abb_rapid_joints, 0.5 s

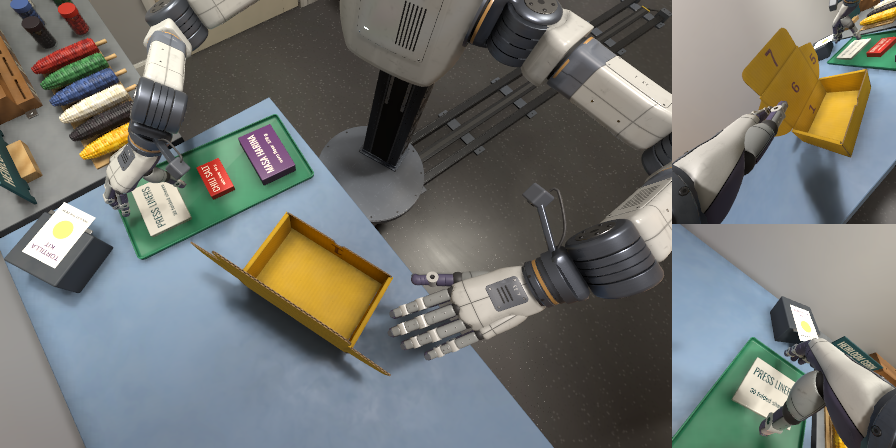R joints 64 36 -54 92 33 -96 65, 655 -239 880, 0 0 -100, 89 -46 0, 96, tips 15 -12 123, 21 106 124, 4 106 125, -12 107 122, -28 103 103. L joints 92 75 -79 99 105 -58 -17, 566 338 993, 13 -11 -99, -76 63 -17, 30, tips 60 -101 75, 27 -141 100, 4 -151 104, -17 -142 100, -39 -123 86. Torso joints 588. Base. Camera 736 211 1537, -33 -15 -93, -53 85 5
T_ROB_R: MoveAbsJ [63.8,35.5,-53.5,92.3,33.0,-96.4,65.0], vmax, fine, tool0;
T_ROB_R: g_MoveTo 96.0;
T_ROB_R: Set_thumb [15.1,-12.3,122.8];
T_ROB_R: Set_index [21.3,105.7,124.2];
T_ROB_R: Set_middle [3.7,106.3,125.4];
T_ROB_R: Set_ring [-12.4,106.9,121.8];
T_ROB_R: Set_little [-27.6,102.9,103.0];
T_ROB_L: MoveAbsJ [92.0,74.6,-78.8,98.8,105.5,-57.9,-17.4], vmax, fine, tool0;
T_ROB_L: g_MoveTo 30.1;
T_ROB_L: Set_thumb [60.3,-101.3,75.2];
T_ROB_L: Set_index [26.5,-141.4,99.8];
T_ROB_L: Set_middle [4.0,-151.3,103.9];
T_ROB_L: Set_ring [-17.4,-142.4,99.7];
T_ROB_L: Set_little [-39.3,-122.5,86.1];
Set_torso [587.9];
Set_base [0.0,0.0,0.0];

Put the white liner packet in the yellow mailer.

T_ROB_R: MoveAbsJ [60.7,36.8,-53.8,92.1,31.6,-93.0,65.3], vmax, fine, tool0;
T_ROB_R: Set_thumb [14.5,-11.9,122.7];
T_ROB_R: Set_index [21.2,105.9,124.3];
T_ROB_R: Set_middle [3.6,105.9,125.3];
T_ROB_R: Set_ring [-12.1,106.2,122.0];
T_ROB_R: Set_little [-27.9,103.9,101.9];
T_ROB_L: g_MoveTo 29.1;
T_ROB_L: Set_thumb [55.5,-103.6,74.6];
T_ROB_L: Set_index [26.5,-143.4,96.7];
T_ROB_L: Set_middle [4.0,-152.3,102.6];
T_ROB_L: Set_ring [-17.3,-145.1,97.6];
T_ROB_L: Set_little [-39.5,-123.2,84.5];
Set_base [-0.1,0.0,0.0];
